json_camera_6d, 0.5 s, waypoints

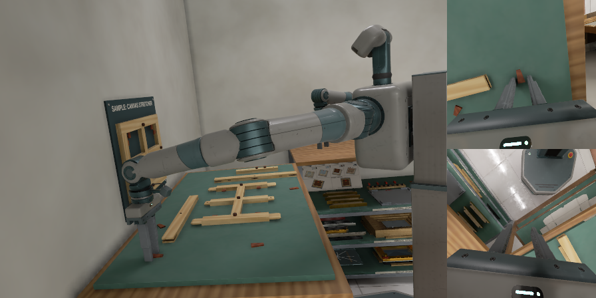R 520 -18 1701, 12 98 17, -75 20 -63, 52. L -214 311 972, 12 98 17, -24 20 -95, 33. Base. Camera 1314, -12 -98 -17
{"right": {"position": [0.520, -0.018, 1.701], "rotation": [0.650, 0.057, -0.758, -0.751, 0.201, -0.629], "gripper": 0.052}, "left": {"position": [-0.214, 0.311, 0.972], "rotation": [0.964, -0.071, -0.255, -0.237, 0.198, -0.951], "gripper": 0.033}, "base": [0.000, 0.000, 0.000]}

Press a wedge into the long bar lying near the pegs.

{"right": {"position": [0.520, -0.017, 1.701], "rotation": [0.650, 0.056, -0.758, -0.751, 0.201, -0.629], "gripper": 0.052}, "left": {"position": [-0.215, 0.292, 0.968], "rotation": [0.964, -0.072, -0.255, -0.237, 0.198, -0.951], "gripper": 0.000}, "base": [0.000, 0.000, 0.000]}
